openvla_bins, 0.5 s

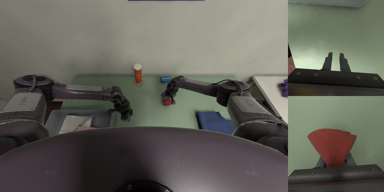R 199 29 877, -2 40 91, -96 24 -13, 41. L -112 159 717, 7 52 85, 1 -85 52, 20. Base. Head 0 62. Camera 842, 0 -47 -88

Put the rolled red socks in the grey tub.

128 124 118 128 128 128 102 124 124 122 129 137 123 139 128 128 128 128 128
